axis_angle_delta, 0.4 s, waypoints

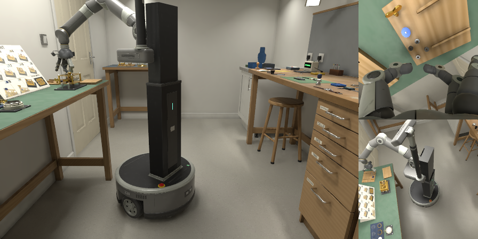R 667 194 950, 3 0 -100, 99 -12 3, 24, tips 0 -25 157, 30 125 157, 0 22 160, -30 125 157. Base. Camera -1026 1202 1130, 53 -79 -30, -83 -56 0

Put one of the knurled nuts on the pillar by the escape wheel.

position: 0.0 0.0 -0.9; rotation: 0.15 -0.66 0.73 0.7; gripper: 2.4; thumb: 0.0 0.0 0.0; index: 0.0 0.0 0.1; middle: 0.0 0.0 0.0; ring: 0.0 0.0 0.0
base: 0.0 0.0 0.0
